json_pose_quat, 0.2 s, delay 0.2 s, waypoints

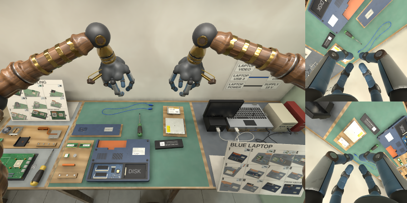R 653 -139 378, 12 12 -99, -1 99 12, 31, tips 0 -25 179, 25 0 179, 0 25 179, -25 0 179. L 652 160 379, 12 -13 -98, 1 99 -13, 30, tips 0 25 179, 25 0 178, 0 -25 179, -25 0 178. Base. Camera 118 8 863, 68 0 -73, 0 -100 0
{"right": {"position": [0.653, -0.139, 0.378], "rotation": [0.059, -0.001, 0.996, 0.059], "gripper": 0.031, "thumb": [0.000, -0.025, 0.179], "index": [0.025, 0.000, 0.179], "middle": [0.000, 0.025, 0.179], "ring": [-0.025, 0.000, 0.179]}, "left": {"position": [0.652, 0.160, 0.379], "rotation": [0.061, -0.001, 0.996, -0.064], "gripper": 0.030, "thumb": [0.000, 0.025, 0.179], "index": [0.025, 0.000, 0.178], "middle": [0.000, -0.025, 0.179], "ring": [-0.025, 0.000, 0.178]}, "base": [0.000, 0.000, 0.000]}

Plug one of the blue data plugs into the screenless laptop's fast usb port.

{"right": {"position": [0.653, -0.144, 0.378], "rotation": [0.059, -0.001, 0.996, 0.062], "gripper": 0.030, "index": [0.025, 0.000, 0.178]}, "left": {"position": [0.652, 0.156, 0.379], "rotation": [0.062, -0.003, 0.996, -0.062], "ring": [-0.025, 0.000, 0.179]}, "base": [-0.001, 0.008, 0.007]}
